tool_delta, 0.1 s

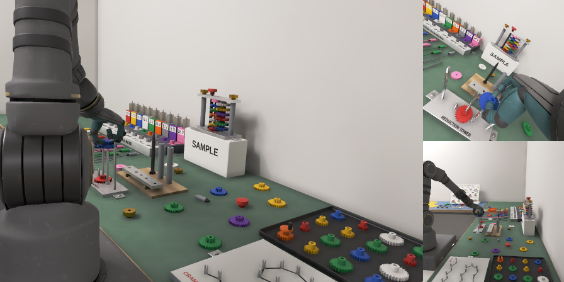R -241 222 874, -11 97 24, 81 -5 58, 6, tips 16 25 90, 15 51 92, 6 37 56. Base. Camera 333, 1 22 98, 100 -7 0

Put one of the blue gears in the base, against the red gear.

R497499516500500500496t500502499i500497498m500500500 B500500500
